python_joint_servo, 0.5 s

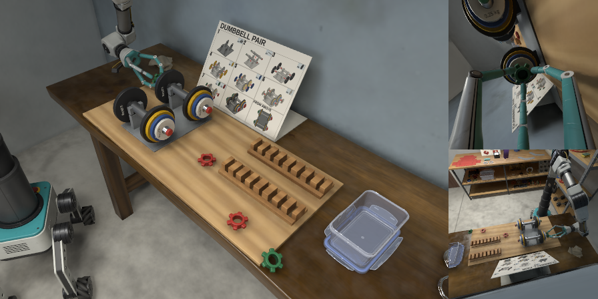R joints 72 60 -134 71 -101 110 -138, 134 -631 94, -85 -51 -14, 49 -66 -57, 41, tips 0 -27 199, 23 14 199, -23 14 200. Torso joints 406. Base. Camera -1107 -601 797, 73 -18 -66, -24 -97 0
arm.servo_j([1.258, 1.045, -2.334, 1.231, -1.770, 1.914, -2.411])
arm.gripper.move(0.041)
arm.move_thumb(0.000, -0.027, 0.199)
arm.move_index(0.023, 0.014, 0.199)
arm.move_middle(-0.023, 0.014, 0.200)
torso.move(0.406)
base.move(0.000, 0.000, 0.000)

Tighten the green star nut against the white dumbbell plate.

arm.servo_j([1.224, 1.085, -2.286, 1.247, -1.813, 1.922, -1.472])
arm.move_middle(-0.023, 0.014, 0.199)
